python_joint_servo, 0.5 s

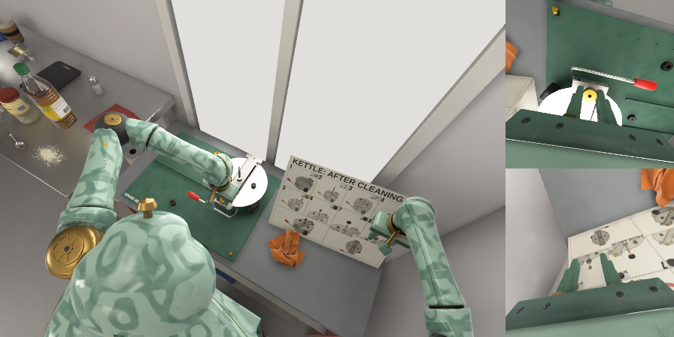R joints 84 55 -73 89 119 -116 70, 531 -357 176, 2 -1 -100, -1 100 -1, 38. L joints 106 38 -113 117 111 -84 103, 418 150 125, 1 0 -100, 0 100 0, 23. Torso joints 308. Base. Camera 120 -118 966, 47 24 -85, 50 -87 2
right.servo_j([1.460, 0.968, -1.270, 1.556, 2.076, -2.018, 1.224])
right.gripper.move(0.038)
left.servo_j([1.850, 0.657, -1.978, 2.044, 1.931, -1.457, 1.792])
left.gripper.move(0.023)
torso.move(0.308)
base.move(0.000, 0.000, 0.000)

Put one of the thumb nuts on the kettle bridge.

left.servo_j([1.836, 0.654, -1.981, 2.038, 1.911, -1.448, 1.792])
left.gripper.move(0.000)
